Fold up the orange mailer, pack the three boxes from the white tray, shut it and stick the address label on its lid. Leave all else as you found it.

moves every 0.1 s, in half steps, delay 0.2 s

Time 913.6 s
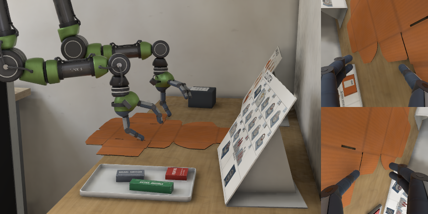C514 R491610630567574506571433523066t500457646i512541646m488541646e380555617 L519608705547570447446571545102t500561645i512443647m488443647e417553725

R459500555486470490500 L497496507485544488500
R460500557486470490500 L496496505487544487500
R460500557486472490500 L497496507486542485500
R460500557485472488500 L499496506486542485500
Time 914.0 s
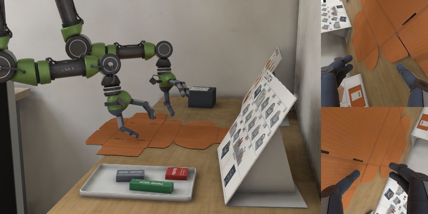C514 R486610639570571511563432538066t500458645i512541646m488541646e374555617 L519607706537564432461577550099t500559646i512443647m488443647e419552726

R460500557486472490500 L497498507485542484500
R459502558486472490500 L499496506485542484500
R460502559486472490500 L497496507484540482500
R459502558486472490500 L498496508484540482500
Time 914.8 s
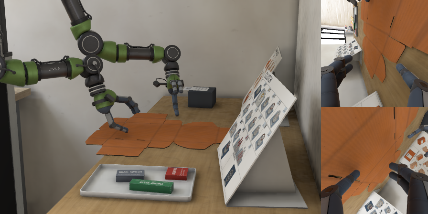C514 R472611660572565523537435567066t500458645i512541646m488541646e366555612 L518606708506544410503590544099t500559646i512443647m488443647e432548732

R458502561485472488500 L498502508483538478500
R457504562483472489500 L499504510483538478500
R457504562483472489500 L499506510485538477500
R455504563485472491500 L499510510486538475500
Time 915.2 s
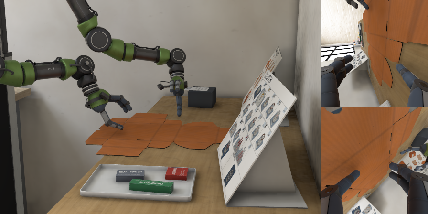C514 R467611668572563529523439576066t500458645i512541646m488541646e365555610 L518606709492535407519592533099t500559646i512443647m488443647e439545735

R457506559487472492500 L501512509486534475500
R470514541491480494500 L500508507491524482500
R483522521
R493526507
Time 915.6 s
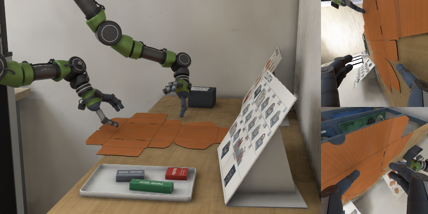C514 R459612680570562535505446584066t500458645i512541646m488541646e367555609 L518608711475528407539590517099t500559646i512443647m488443647e452536739

R496528501
R496530498
R496530498
R499522498
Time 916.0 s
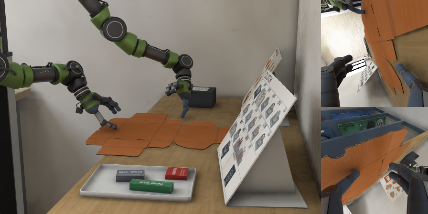C514 R458616682570562536502447585065t500458645i512541646m488541646e368555609 L518608711473528408542589515099t500559646i512443647m488443647e452535740

hold
R499504498t500499500
hold
Rt500498500
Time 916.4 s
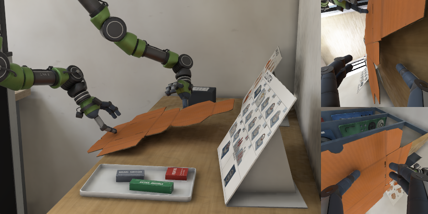C514 R458620682570562536502447585065t500459645i512541646m488541646e368555610 L518608711473528408542589515099t500559646i512443647m488443647e452535740

hold
hold
hold
L496496498
hold
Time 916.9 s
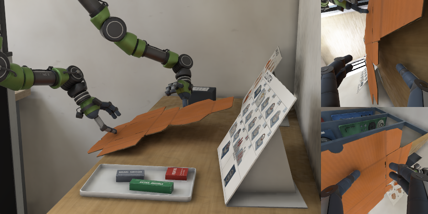C514 R458620682570562536502447585065t500459645i512541646m488541646e368555610 L518608711473528408542589515099t500559646i512443647m488443647e452535740

Rt500497500
hold
hold
Rt500497501 L494500461498502501500
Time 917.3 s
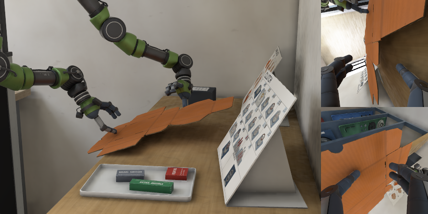C514 R458620682570562536502447585065t500458645i512541646m488541646e368555610 L518608711473528408542589515099t500559646i512443647m488443647e452536739

L493502423497504502500
L489504391496508505500
Rt500498500 L487502384497508507500
L486500390497508507500
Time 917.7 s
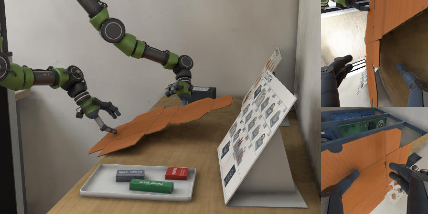C514 R458620682570562536502447585066t500457646i512541646m488541646e368555610 L518608705471527408542590513099t500559646i512443647m488443647e452537737

R499498498 L488500405499506506500
R502488499 L492498436
R504476499t500498500
R508466497
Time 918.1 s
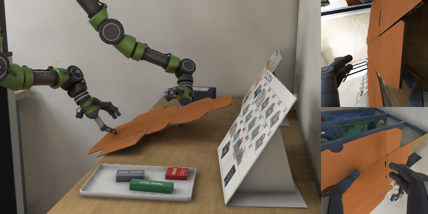C514 R458620682570562536503447585066t500457646i512541646m488541646e368555610 L516608686466524409539592510099t500559646i512443647m488443647e452537729

R514466496501498497500 L498498497
R545474488498498487500t500499499
R578482480499496472500t500501499
R604488473498496463500t500502500
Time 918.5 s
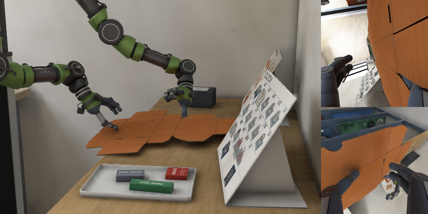C514 R461615681571561537501447585067t500456646i512541646m488541646e368555610 L516608685466524409539592510099t500559646i512443647m488443647e452537728

R609494472499496462500
R580506479499496472500
R542520487499498484500
R511524495
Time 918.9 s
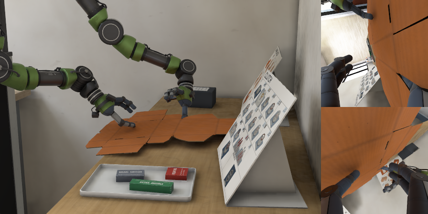C514 R478614677580547538489449585066t500458646i512541646m488541646e370555614 L516608684466524409539592510099t500559646i512443647m488443647e452537728

R499524498
R497524499t500498500 Lt500498500
R497524499t500497500 L497496499499502498500t500497500
R496522501t500496500 L494494506493508490500
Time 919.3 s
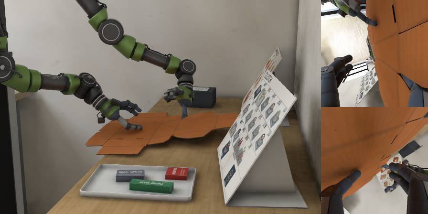C514 R480616677581544538487450586063t500461645i512541646m488541646e371555615 L515609684466524409539592510101t500561645i512443647m488443647e452537728

Rt500494500 L489492512484516479500t500495500
R495516503t500493501 L485486517477518472500
Rt500491501 L480480518472514471500t500495501
Rt500490501 L473468517478508476500t500495501
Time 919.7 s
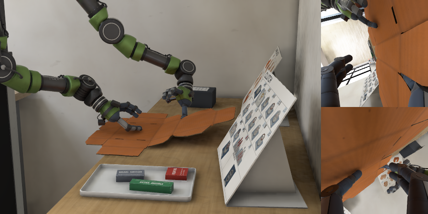C514 R480617676582543537487451586061t500463644i512541646m488541646e372555616 L514608686461521410546589501100t500560645i512443647m488443647e453536729

Rt500489501 L464458514485502481500t500495501
Rt500488501 L451454513494496483500t500494501
L440458510499492479500
Rt500487502 L433468510496490476500
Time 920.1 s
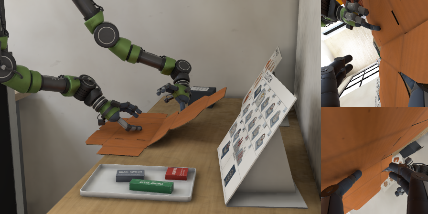C514 R480617676582543537487451586061t500463644i512541646m488541646e372555616 L510603688461516409556583491100t500560645i512443647m488443647e447541730

Rt500486501 L428480511494490473500t500493502
Rt500485501 L428492514489492472500
Rt500484501 L427504516483494470500
Rt500484501 L431514519480498473500
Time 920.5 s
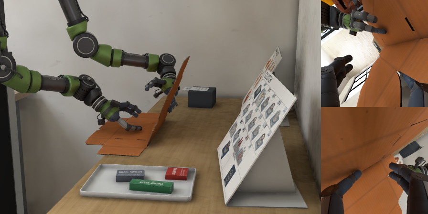C514 R480617677582543537487451586062t500462645i512541646m488541646e372555616 L498598690469520407569572493099t500559646i512443647m488443647e421552728

Rt500483501 L433524517482500476500
Rt500483500 L436530515491502487500
Rt500483500 L441534512498502497500t500496500
Rt500482500 L458526508502500503500
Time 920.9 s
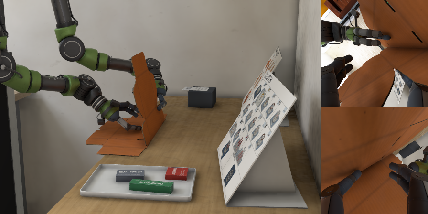C514 R479617677582543537487451586063t500461646i512541646m488541646e372555616 L487600693473515405579560487097t500557646i512443647m488443647e410554727

L481514503502500503500t500497500
Rt500481499 L515494497501500502500t500497500
L544478491499500503500t500497500
Rt500480499 L564472485505498511500
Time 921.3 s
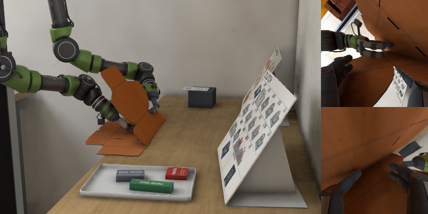C514 R479617677582543537487451586063t500460646i512541646m488541646e372555616 L482603694473516405579560487098t500558646i512443647m488443647e406555727

L573472481512498523500
L578480478520502530500t500499500
Rt500480499 L582490480520506535500t500500501
L586506482516510535500t500501500
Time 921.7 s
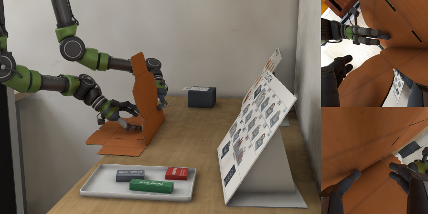C514 R479617677582543537486451586064t500459646i512541646m488541646e372555616 L492599692472516405575565489096t500556646i512443647m488442647e413554728

L581518485508512535500
L558516491t500502500
Rt500479498 L532510494502504513500t500502500
hold
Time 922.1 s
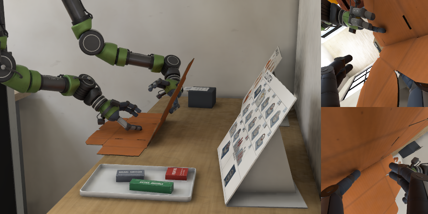C514 R479617677582543537486451586064t500459646i512541646m488541646e372555616 L505600689463517409560580491097t500557646i512443647m488442647e432548729

hold
hold
Rt500479499
hold
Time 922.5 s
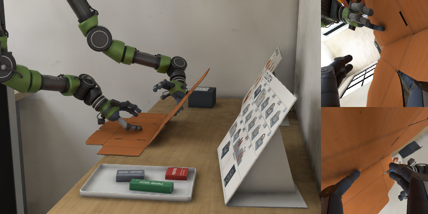C514 R480616678582543538486451586065t500458645i512541646m488541646e372555616 L508600689462516409557582491098t500558646i512443647m488442647e440544730

hold
L502502499
Rt500479499 L503502498
hold
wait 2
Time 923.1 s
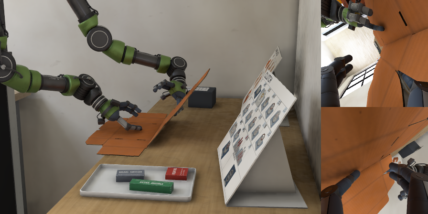C514 R479616678582543538486451586065t500458645i512541646m488541646e372555616 L508601689462516409557582491099t500558646i512443647m488442647e440544730

L507514515516496502500t500498500i500503500m500503500
Rt500478499 L513526527530492506500t500489500i500511500m500511500
L516538540543488508500i500512500m500512500
L514544543547486510500t500489500i500512500m500512500
L507548548547486510500t500499500i500501500m500501500
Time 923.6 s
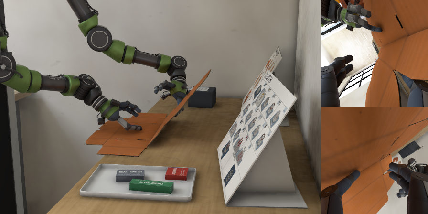C514 R479616678582543538486451586065t500458645i512541646m488541646e372555616 L509603690463522410556583497093t500556646i512446647m488446647e440544730

L500546548544486509500t500490499i500508500m500508500
L484520541532490508500t500496500i500504500m500504500
L465490530516492506500t500496500
L449468514505490504500t500493499i500506499m500506499
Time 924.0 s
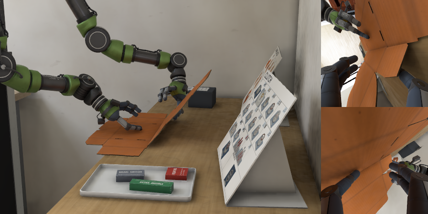C514 R479616678582543538486451586066t500458645i512541646m488541646e372555616 L510611699469545416550583526070t500544646i512457647m488456647e437546730

L442458499499484503500t500499500i500501500m500501500
L442458480496476505500i500499500
L445462467495470508500t500502500m500498500
L451472451494466513500
